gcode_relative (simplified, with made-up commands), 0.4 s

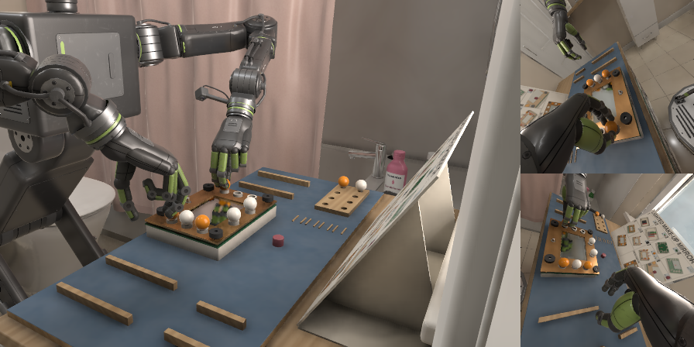R 454 -212 137, -1 0 -100, 58 82 -1, 37, tips 15 21 124, 24 73 125, 6 73 125, -10 40 66, -21 39 59. L 386 88 79, 0 0 -100, -27 96 0, 15, tips 15 -34 123, 25 -63 125, 6 -65 125, -10 -43 56, -22 -42 51. Base. Camera 894 -660 423, -46 82 -34, 87 50 3

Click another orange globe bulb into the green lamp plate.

T1 G91 G1 X-0.9 Y0.1 Z0.5 A0.0 B0.0 C0.0 S37.1
T2 G91 G1 X-0.6 Y0.4 Z1.9 A0.0 B0.0 C0.0 S0.1
T2 M100 (thumb) -1.1 10.9 4.8
T2 M100 (index) 0.8 -6.2 2.2
T2 M100 (middle) -0.6 -4.9 2.6
